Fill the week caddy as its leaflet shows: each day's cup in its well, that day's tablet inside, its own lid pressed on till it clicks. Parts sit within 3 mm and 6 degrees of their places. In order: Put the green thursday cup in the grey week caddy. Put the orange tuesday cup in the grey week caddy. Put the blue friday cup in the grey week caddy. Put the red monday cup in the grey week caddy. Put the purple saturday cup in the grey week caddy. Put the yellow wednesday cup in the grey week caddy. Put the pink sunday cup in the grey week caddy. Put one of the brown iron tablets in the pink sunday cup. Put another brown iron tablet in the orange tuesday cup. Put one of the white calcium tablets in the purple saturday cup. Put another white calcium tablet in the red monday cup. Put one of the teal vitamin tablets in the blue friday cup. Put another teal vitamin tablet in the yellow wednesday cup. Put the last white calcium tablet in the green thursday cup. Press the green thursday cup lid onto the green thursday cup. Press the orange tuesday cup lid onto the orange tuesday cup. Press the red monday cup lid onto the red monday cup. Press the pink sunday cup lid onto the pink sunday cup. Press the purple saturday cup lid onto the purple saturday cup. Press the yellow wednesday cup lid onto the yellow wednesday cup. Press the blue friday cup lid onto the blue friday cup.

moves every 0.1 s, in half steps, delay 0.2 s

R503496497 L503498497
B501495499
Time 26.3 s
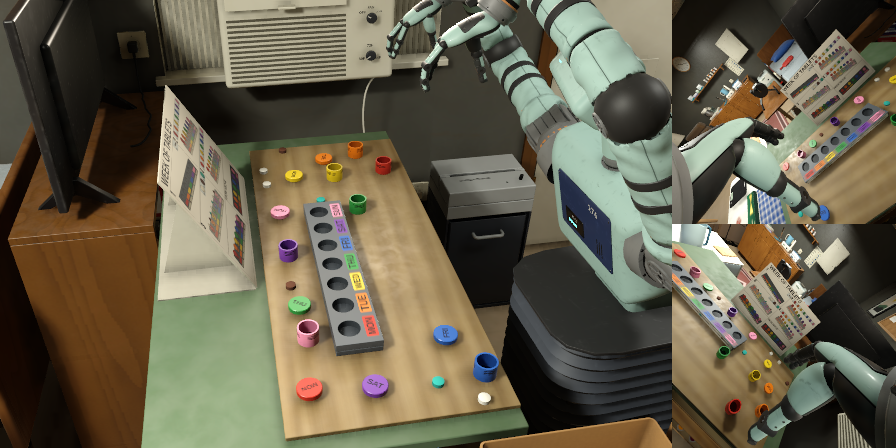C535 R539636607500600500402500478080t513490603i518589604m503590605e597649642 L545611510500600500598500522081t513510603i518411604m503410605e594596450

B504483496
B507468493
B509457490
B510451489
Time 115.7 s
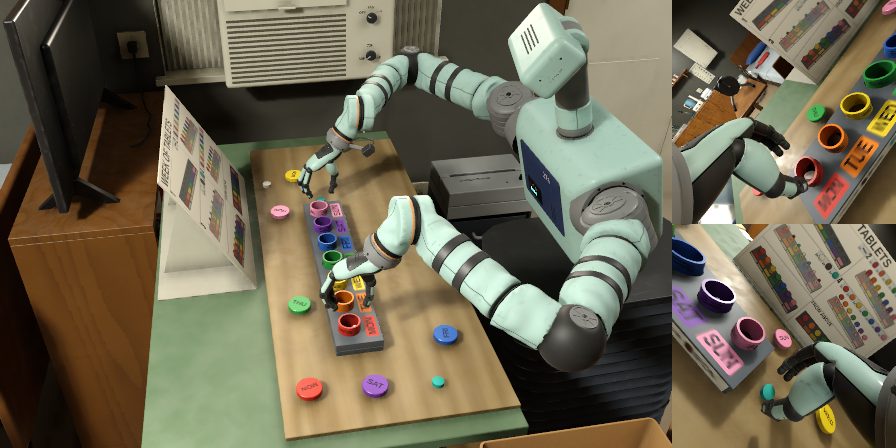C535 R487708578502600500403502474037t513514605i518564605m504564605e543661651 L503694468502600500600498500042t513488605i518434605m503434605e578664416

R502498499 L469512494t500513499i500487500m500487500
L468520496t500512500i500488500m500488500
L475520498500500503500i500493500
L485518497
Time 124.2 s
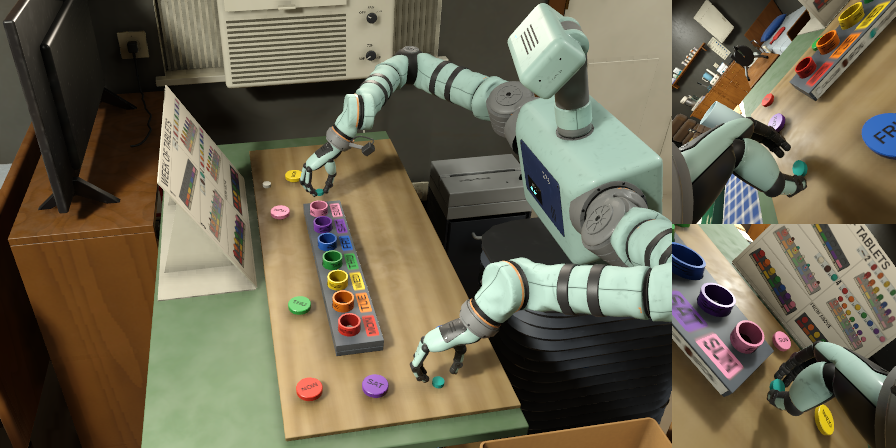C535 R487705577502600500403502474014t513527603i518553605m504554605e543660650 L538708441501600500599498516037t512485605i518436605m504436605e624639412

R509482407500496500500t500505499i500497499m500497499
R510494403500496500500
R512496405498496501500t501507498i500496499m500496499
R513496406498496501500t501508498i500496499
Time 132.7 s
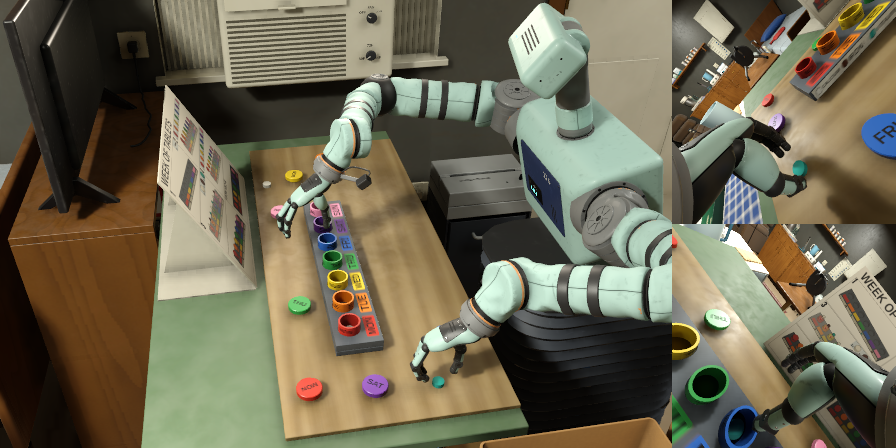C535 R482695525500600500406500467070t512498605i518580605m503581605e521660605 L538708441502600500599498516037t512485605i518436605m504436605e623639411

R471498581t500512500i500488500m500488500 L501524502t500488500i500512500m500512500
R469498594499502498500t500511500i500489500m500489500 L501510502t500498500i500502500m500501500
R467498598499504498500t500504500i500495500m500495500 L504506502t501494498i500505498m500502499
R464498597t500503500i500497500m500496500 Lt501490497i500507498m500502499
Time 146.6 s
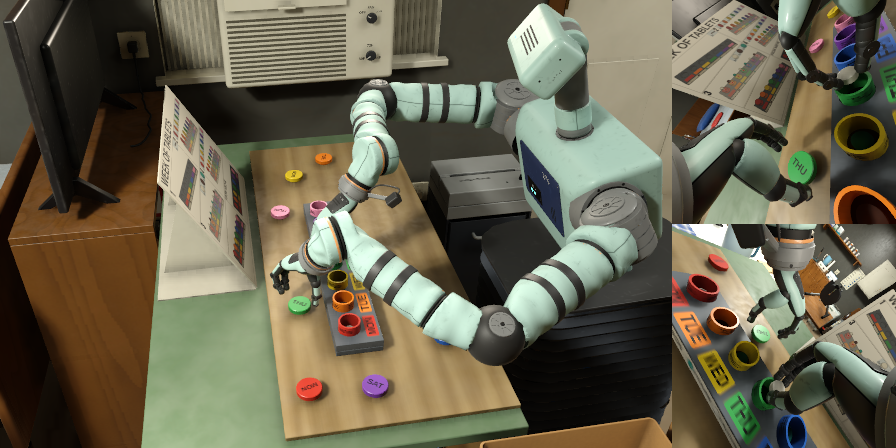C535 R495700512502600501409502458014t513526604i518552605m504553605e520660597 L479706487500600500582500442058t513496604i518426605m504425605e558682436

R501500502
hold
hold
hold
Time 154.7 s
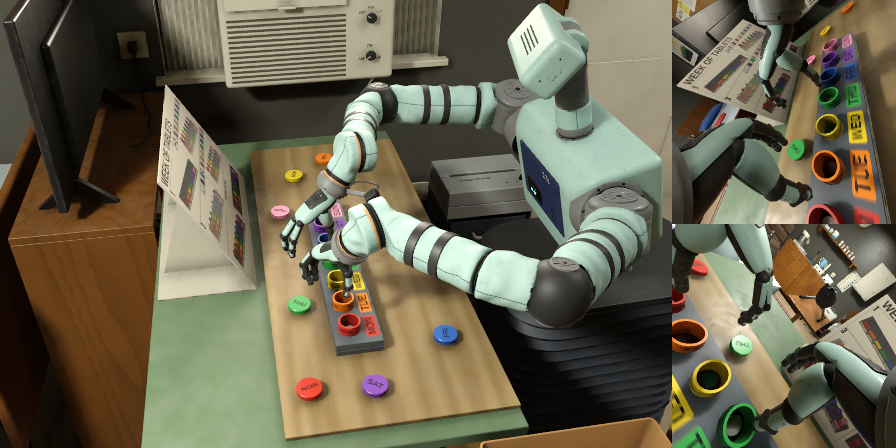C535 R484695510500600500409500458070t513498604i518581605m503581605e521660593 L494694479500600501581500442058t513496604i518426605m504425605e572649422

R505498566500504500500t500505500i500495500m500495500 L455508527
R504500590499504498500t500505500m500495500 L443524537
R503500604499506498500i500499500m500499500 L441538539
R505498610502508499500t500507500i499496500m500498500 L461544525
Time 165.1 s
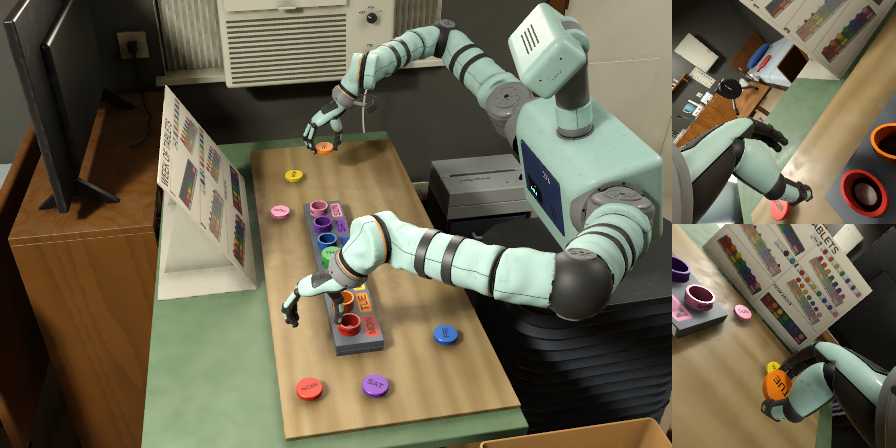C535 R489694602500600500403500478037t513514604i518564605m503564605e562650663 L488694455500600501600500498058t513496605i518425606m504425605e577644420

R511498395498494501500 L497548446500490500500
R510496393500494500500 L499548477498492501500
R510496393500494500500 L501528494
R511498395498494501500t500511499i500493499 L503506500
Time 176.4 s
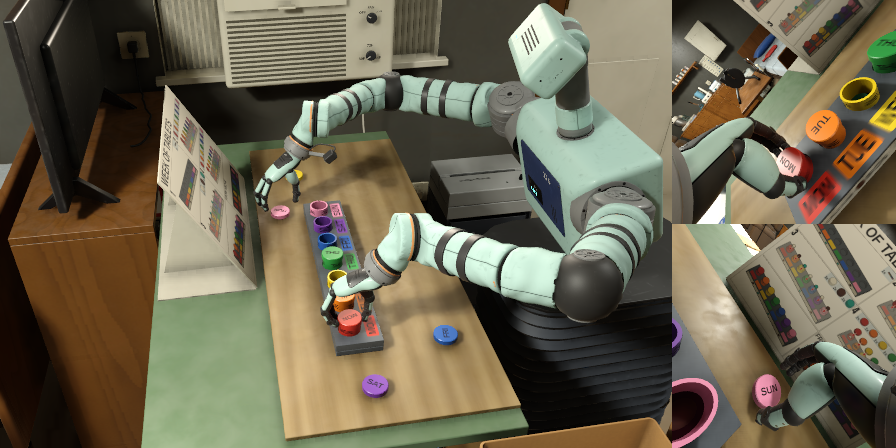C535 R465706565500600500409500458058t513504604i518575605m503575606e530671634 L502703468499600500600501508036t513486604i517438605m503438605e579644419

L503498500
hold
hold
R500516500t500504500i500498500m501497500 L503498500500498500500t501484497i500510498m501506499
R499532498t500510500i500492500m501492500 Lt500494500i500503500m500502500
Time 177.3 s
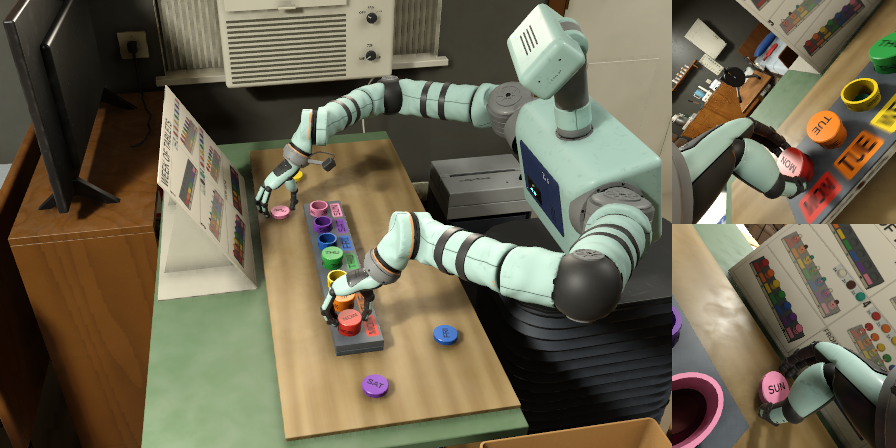C535 R464711564500600500409500458043t513512604i518568606m504568606e530673634 L502702468500600500600500509038t513488605i517437606m503437605e579643419

Rt500511498i500496499m500499499 L503484500t500505500i500493500m500494500
L502470496t500508500i500490500m500490500
Rt501510498i500493499m500495499 L511462473t500506500
R503494500t501510499i499492499 L524462444
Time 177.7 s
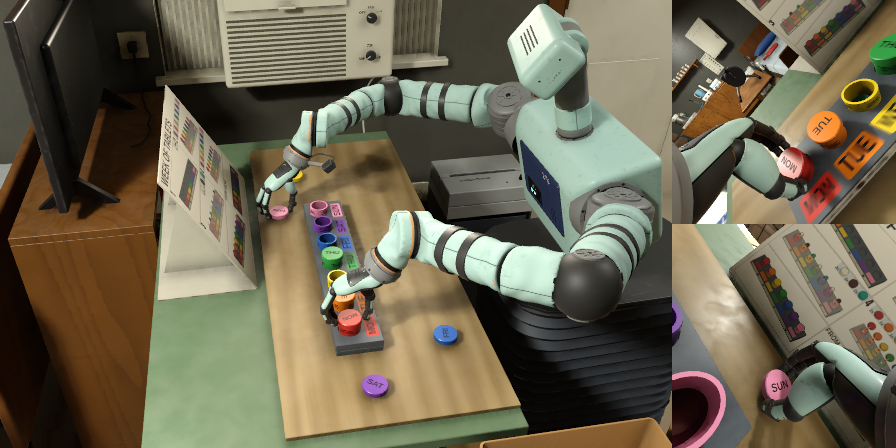C535 R464712564500600500409500458037t513516604i518566605m503566605e530674634 L502700468500600500600500509047t512491605i517432606m503432605e580642419

R503470500 L532474419
R507444499 L535492404
R522428495500504500500 L536516405500502500500m501500500
R541424490500508500500 L532534416
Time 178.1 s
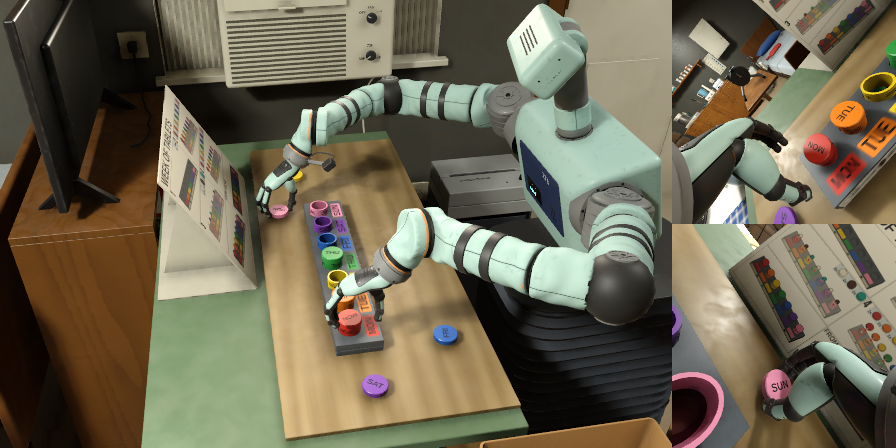C535 R464709564500600500409500458037t513515604i518565605m503565605e530673634 L506695456500600500600500509058t512496605i517425606m503426605e590642414

R570446484500510500500 L521546447
R589476478500510500500 L511550475e503506497
R581498482500506500500 L505532493
R562510487500504500500
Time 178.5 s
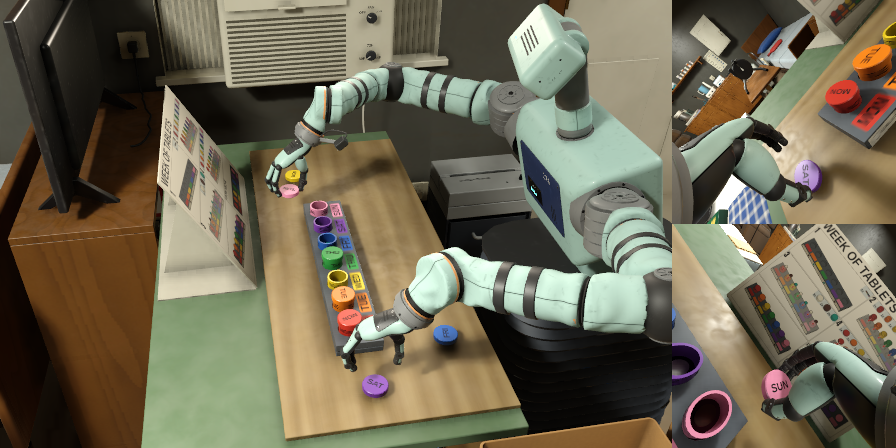C535 R473696562500600500407500463037t513515604i517565605m503565605e531664636 L512702439499600500600500508058t512496605i517425606m504425605e603644410

R535512492500504497500
R512510498
R503506500
R501504502
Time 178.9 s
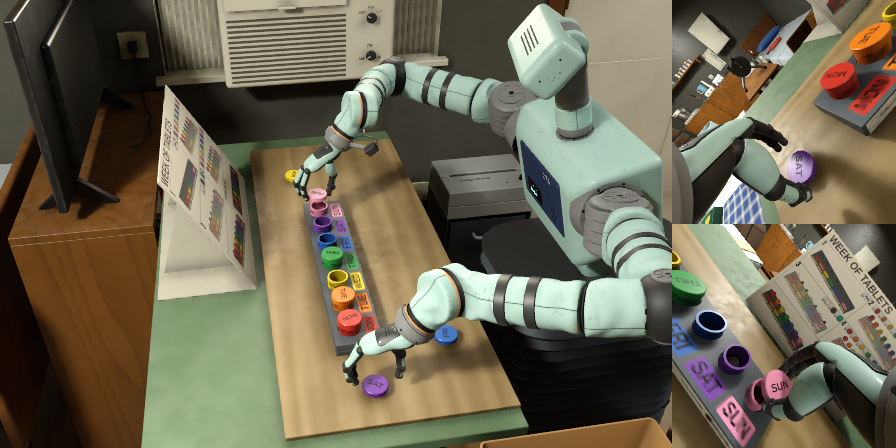C535 R487697559499600500406499467037t513515604i517565605m503565605e532663638 L513706438500600500600500508058t512496605i517425606m504425605e603645410

hold
R503500500
hold
hold
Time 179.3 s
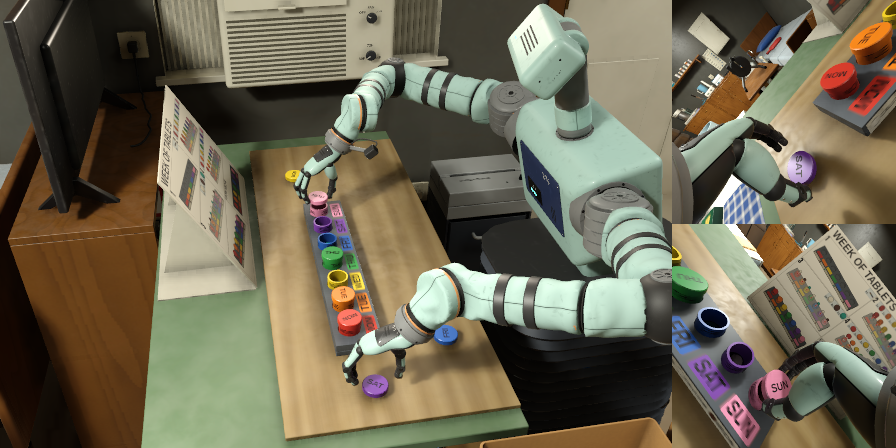C535 R487699559500600500406500467037t513515604i517565605m503565605e532663637 L513706438500600500600500508058t512496605i517425606m504425605e603645410

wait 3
R501502502t501517497i500490499m501495499
R504508502t501520495i500487498m501493499
R504510502t502521495i500486498m500492499
R503512500i499486497m500492498
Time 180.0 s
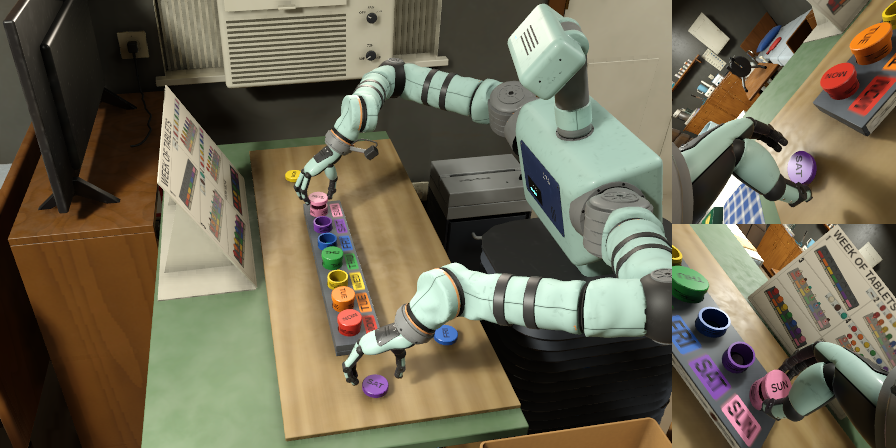C535 R487699559500600500406500467036t513516605i518565605m503565605e532664637 L513706438500600500600500508058t512496605i517425606m504425605e603645410

R501512502
R501512502
R501512502
R501512502
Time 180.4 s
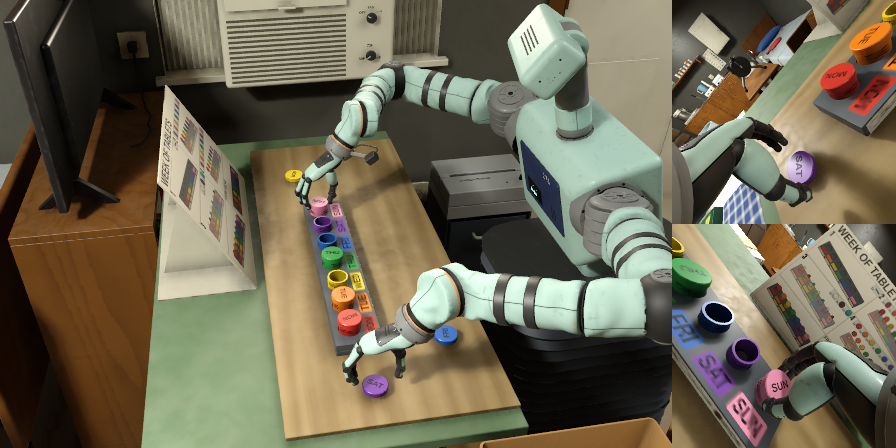C535 R487702559500600500406500467035t513516604i518564605m503564605e532665638 L513706438500600500600500508058t512496605i517425606m504425605e603645410

R501512502
R501510502
R501504502
R501496502
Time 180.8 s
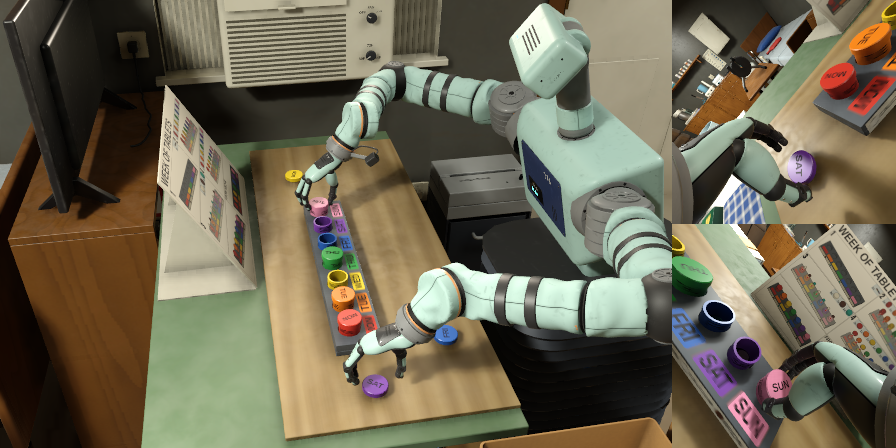C535 R487703558500600500406500467035t513516604i518564605m503564605e532666638 L513706438500600500600500508058t512496605i517425606m504425605e602645410

hold
R503498503
R503498503
hold
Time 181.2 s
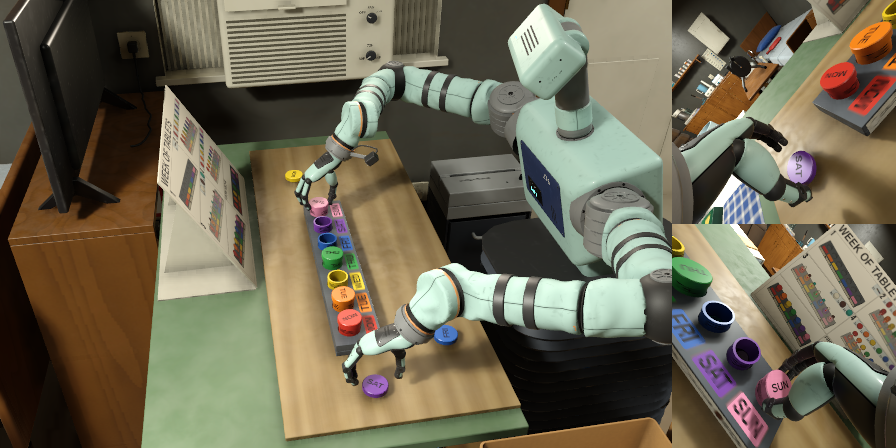C535 R487702558500600500406500467035t513516605i518564605m503564605e532665637 L513706438500600500600500508058t512496605i517425606m504425605e603645410

Rt501516496i500490498m501495499 L501500502t500498500i500502500m500503500
R501498502498498501500t500506499i500497500m500498500 L500516503t500492500i500507500m500508500
Rt500499500i500501500m500501500 L500530503t500488500i500511500m500512500
R501498502500498500500t500499500m500501500 L501526502t500489500i500511500m500511500
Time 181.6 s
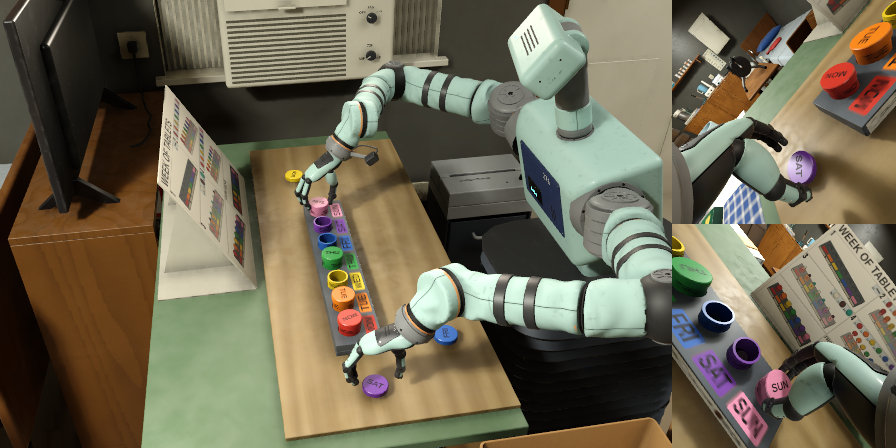C535 R487702559500600500406500467036t513516605i518564605m503564605e532665638 L513706438500600500600500508058t512496605i517426606m504426605e603645410

Rt500498500i500502500m500502500 L501512502t500496500i500505500m500505500
Rt500498500i500502500m500502500 Lt500501500i500501500m499500500
R503496500t500494500i500506500m500506500 Lt500496499i500503499m500501499
R503484500t500490500i500509500m500509500 Lt501491499i500505499m500502499
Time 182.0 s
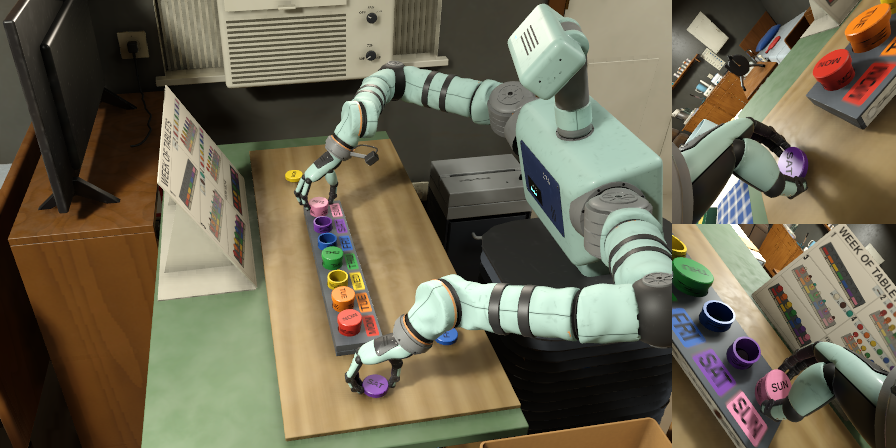C535 R487702559500600500406500466040t513513605i518567605m503566605e532666638 L512712438500600500600500508039t512488605i518436606m504436605e601646410

R501470504t500492500i500506500m500507500 Lt501489498i500506499m500503499
R493462526500502500500
R484462550500504500500 Lt501489498i500508499m500505499
R476474572500504500500
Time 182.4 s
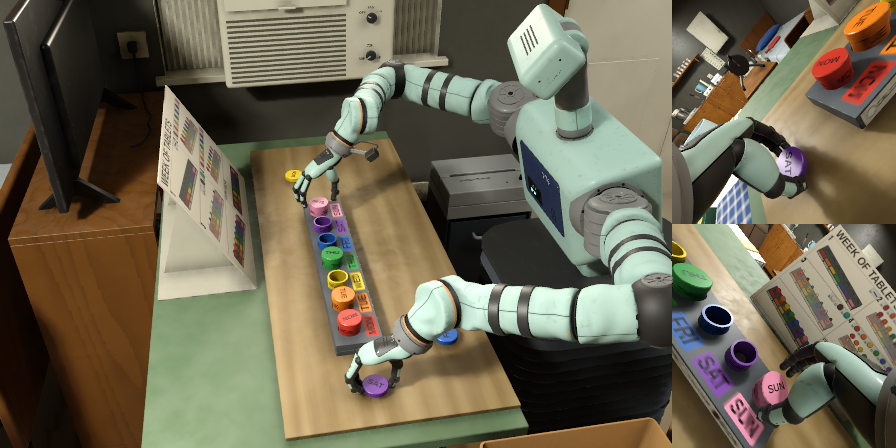C535 R487700559500600500406500466056t513505605i518574605m503574605e532664638 L512712438500600500600500508038t513487604i518436605m503437605e601646410

R471488587500504500500t499500500 L503492503
R469496594500504500500 L501466504
R470496595501506502500 L499438508500502500500
R471498594501506502500 L496422529500504500500
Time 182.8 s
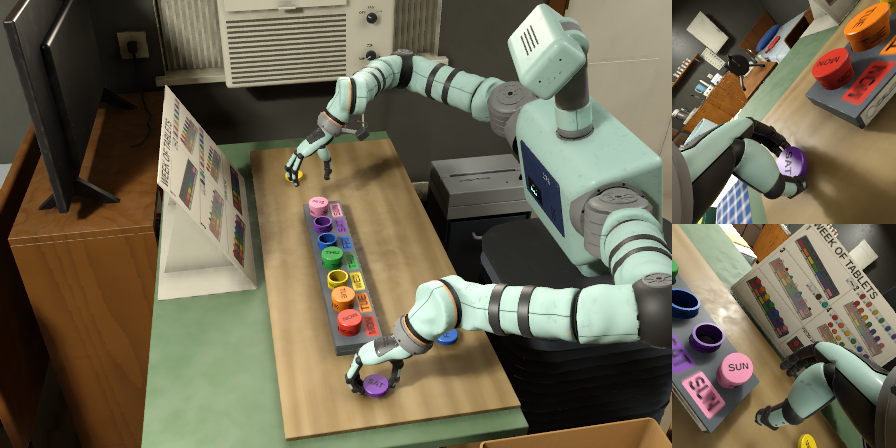C535 R481694573500600500405500468058t513504605i518574605m503575605e539661646 L512711438500600500600500508037t513486604i518437605m503437605e601646410

R470504590500504500500 L491420555500504500500
R471522584500504500500 L484446578499504498500
R476542572500506500500 L480476598499504498500
R485550544 L479492606500506500500e425484531
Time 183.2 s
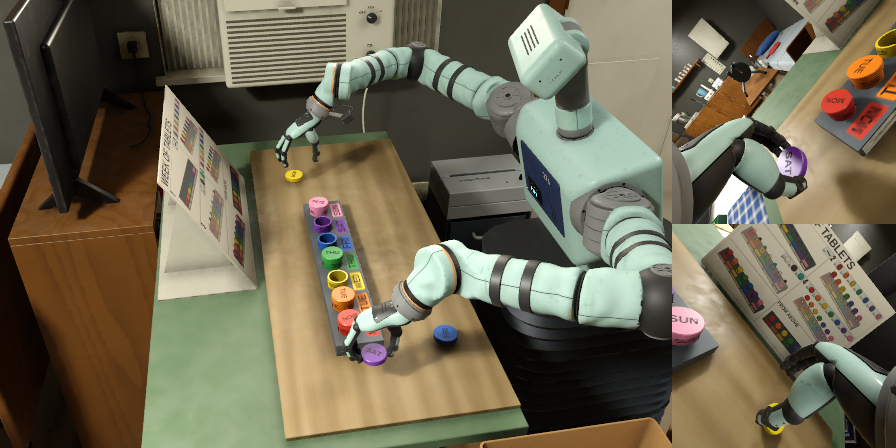C535 R473695596500600500404500472058t512504605i518574605m503575605e549660656 L511695447500600500600500506037t513486604i518437605m503437605e597642412

R495544519501502502500 L480496605e421484539
R502524506501502502500 L480496605501504502500
L480496605501506502500
R503498497 L480496605500506500500
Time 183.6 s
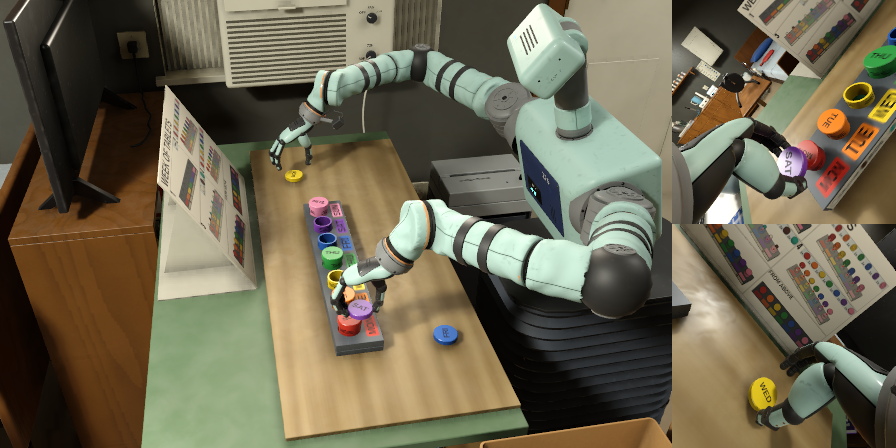C535 R470705604500600500403500474058t512504605i518574605m503575605e551663658 L506694467500600499600500503037t513486604i518437605m503437605e585639418

L480498605500504500500
L479498603501504502500
L480496605501506502500
L480496605501506502500
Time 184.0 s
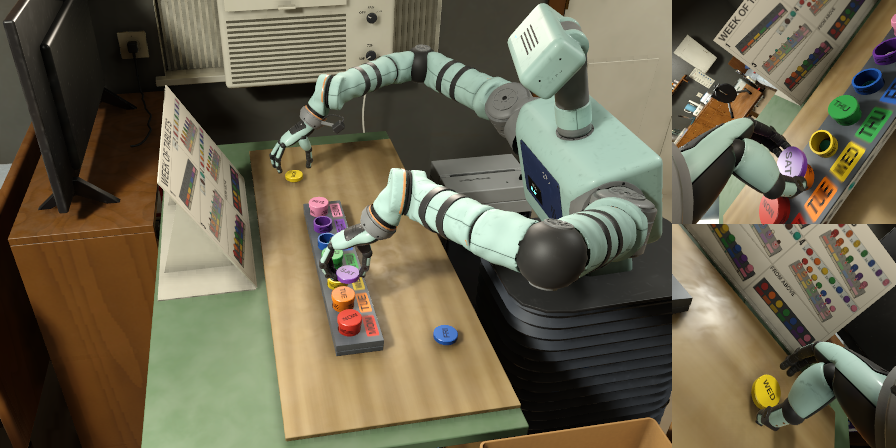C535 R470706604500600500403500475058t512504605i518574605m503575605e551663658 L501694490501600499600499499037t513486604i518437605m503437605e568637430

L482498603501504502500e445498584
L482498603501504502500e452498589
L479496603501506502500e459502588
L479498603
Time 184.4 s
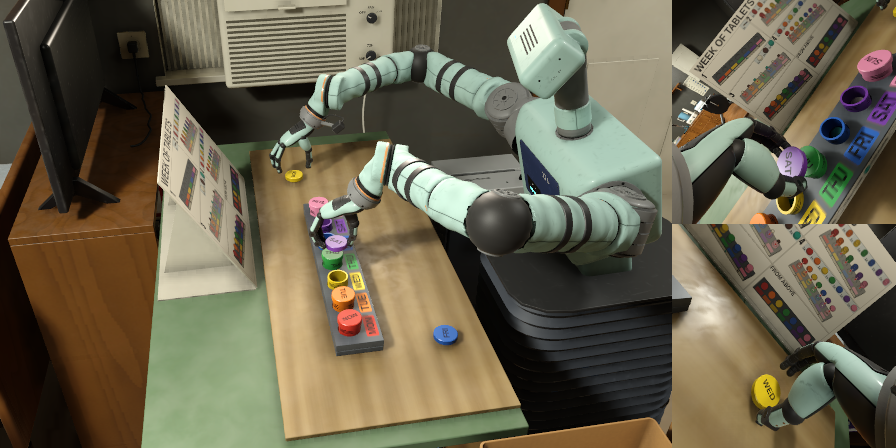C535 R470706604500600500403500475058t512504605i518574605m503575605e551663658 L496694514501600499600499496037t513486604i518437605m503437605e554636448

L482502598501504502500
L486508577501504502500
L491516552501504502500
L496516524
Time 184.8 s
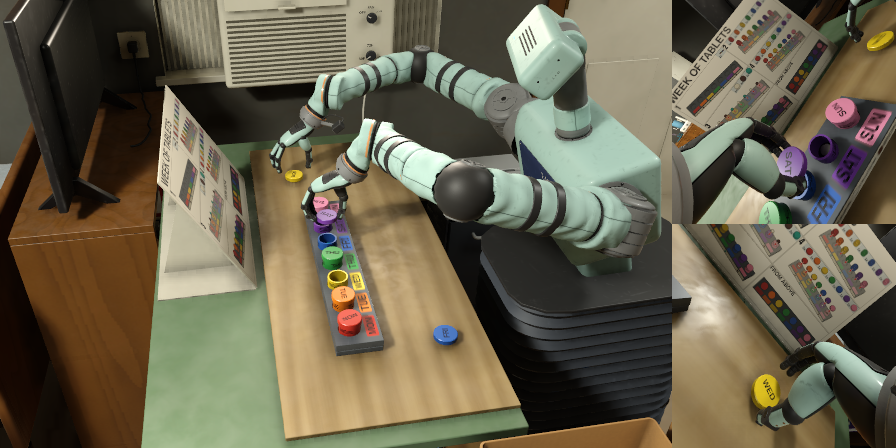C535 R470706604500600500403500475058t512504605i518574605m503575605e551663658 L490695539501600499600499492037t513486604i518437605m503437605e545638472

L498510504
L500504497
L503502497
L503500497501500502500
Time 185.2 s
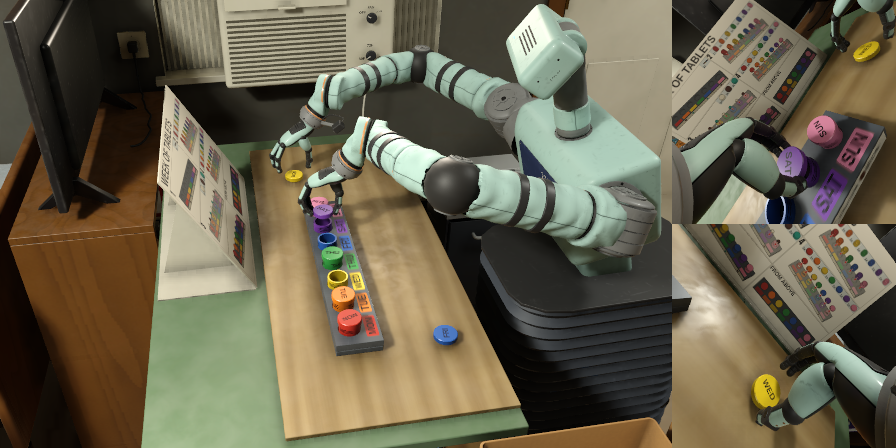C535 R470706604500600500403500475058t512504605i518574605m503575605e551663658 L489698544501600499600499491037t513486604i518437605m503437605e544640475

hold
L503498497
hold
hold
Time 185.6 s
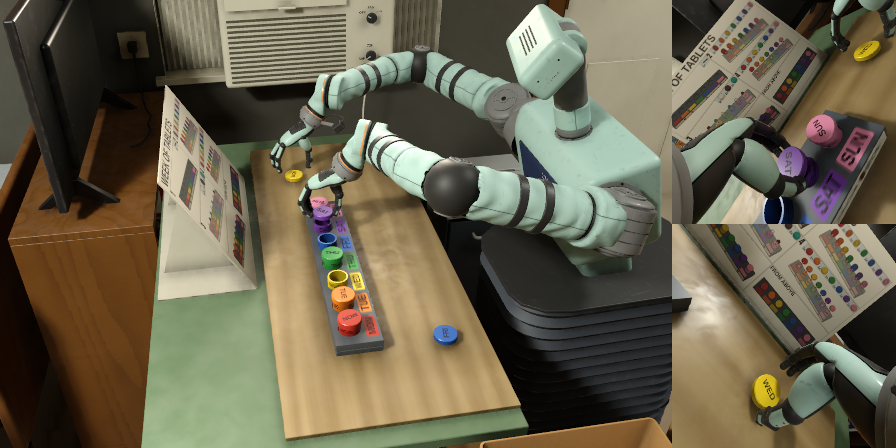C535 R470706604500600500403500475058t512504605i518574605m503575605e551663658 L489699544500600500600500491037t513486604i518437605m503437605e544641475

hold
hold
hold
hold
L503498497
hold
hold
L503496497
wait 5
L500502497t501483497i499511498m501506499
L500506497t501480496i499513497m501507499
L503510497t501479496i499514497
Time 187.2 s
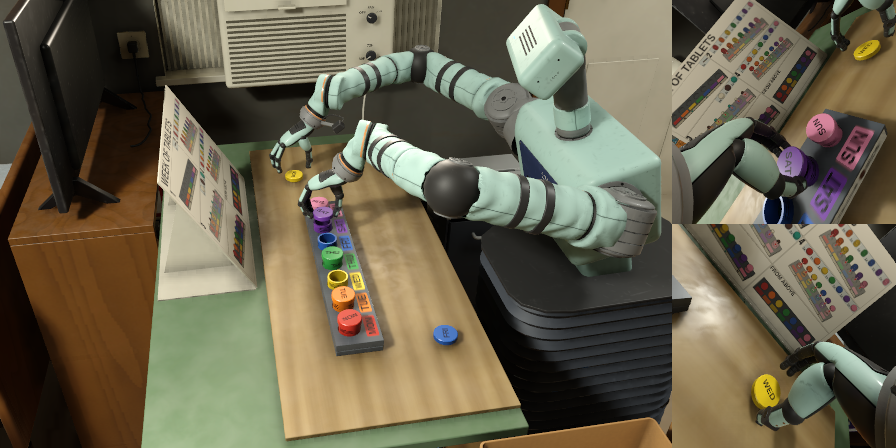C535 R470706604500600500403500475058t512504605i518574605m503575605e551663658 L489699544500600500600500491037t513486604i518437605m503438605e544641474

L503512497m500508498
L502512499
L502510499
L503510497
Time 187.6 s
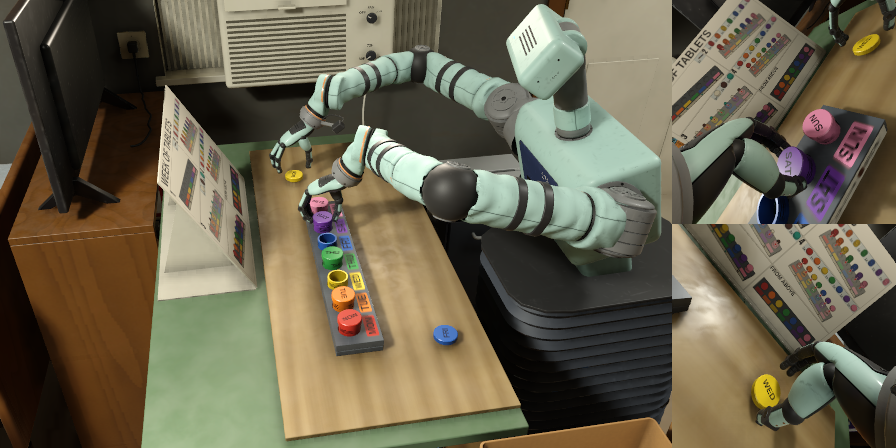C535 R470706604500600500403500475058t512504605i518574605m503575605e551663658 L489702544500600500600500491036t513486604i518437605m503438605e544642474

R500496497 L503512497
hold
hold
R502498499 L503502497
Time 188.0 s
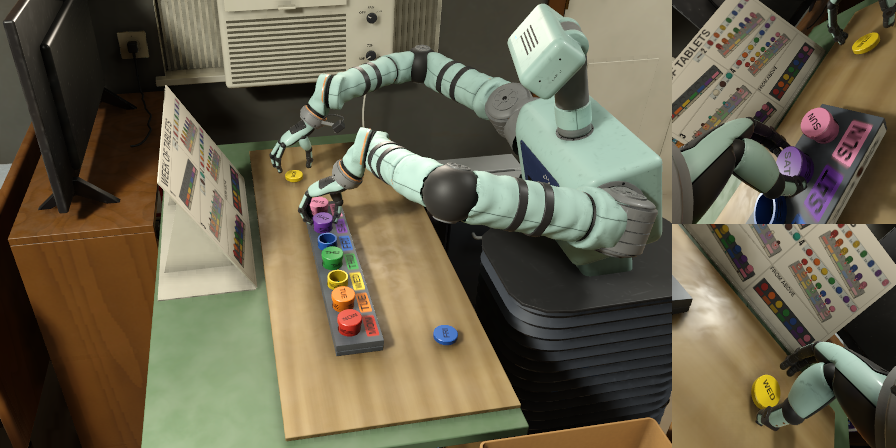C535 R470706604500600500403500475058t512504605i518574605m503575605e550663658 L489703544499600500600501491036t512486604i518438605m503438605e543643474

L503496497
L502496499
hold
hold
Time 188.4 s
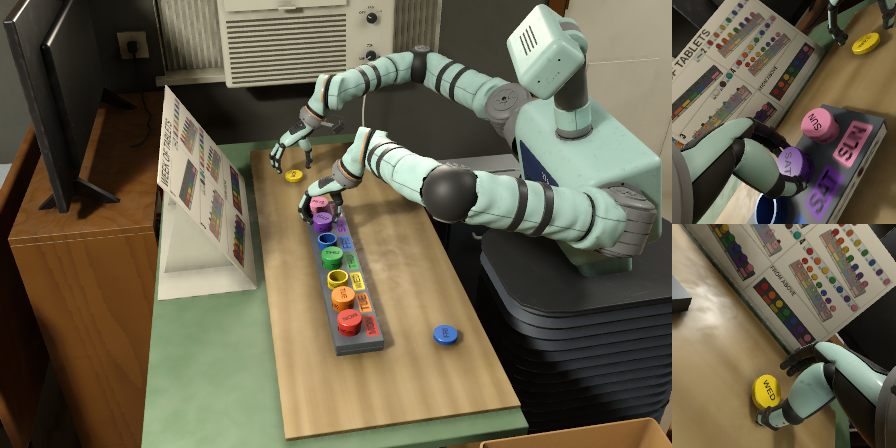C535 R470706604500600500403500475058t512504605i518574605m503575605e550663658 L489702544500600500600500491036t512486604i518438605m503438605e543643474

hold
R502514499t500502500i500497500m501497500 Lt501483497i499510498m501505499
R502530499t500508500i500491500m501492500 L503498497502498499500t500494500i500503500m500502500
R502524496t500512500i500487500m500488500 Lt500501500i500499500m500499500
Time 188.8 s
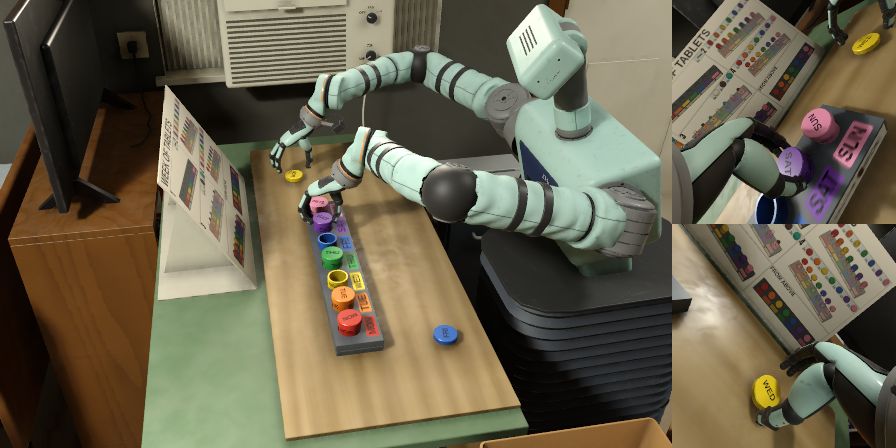C535 R470707604500600500403500475058t512504605i518574605m503575605e551663658 L489702544500600500600500491036t512486604i518438605m503438605e543643474

R503512497t500511500m500489500 Lt500501500i500499500m500499500
Rt500504500i500495500m500495500 Lt500502500i500498500m500498500
Rt501500500i500499500m500501500 L503494497t500502500i500498500m500498500
R502498499t501505499i499496499m500500499 L502484499t500505500i500494500m500493500
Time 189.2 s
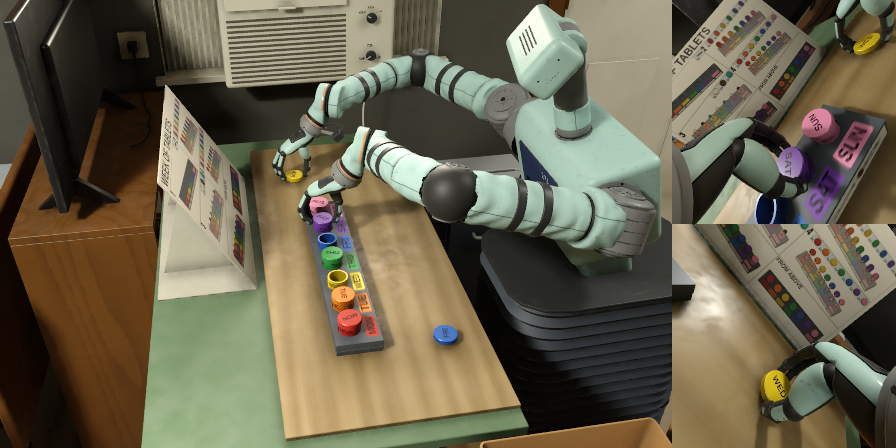C535 R470712604500600500403500475038t512513605i518564605m503564605e550665658 L489702544500600500600500492040t512488605i518436605m503436605e543643474

Rt501510499i499494499m500498499 L505470496t500508500i500490500m500490500
Rt500511498i500493499m500497499 L518462478498506501500t500506500i500492500
Rt500511498i500492499m500496499 L535462455498514501500
L549474434500518500500
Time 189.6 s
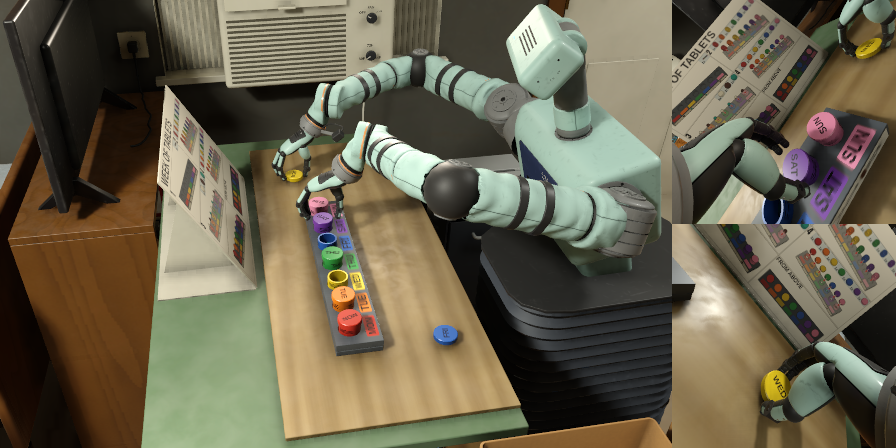C535 R470712604500600500403500475038t513513605i518563605m503564605e550666658 L490698543500600500600500491053t512494605i518428606m503429605e544641474

R502492496 L557488422502518499500
R503466495e496484495 L560496416500520497500
R505436491500498500500 L560498416499520498500
R510418471500496500500 L563498416499520498500
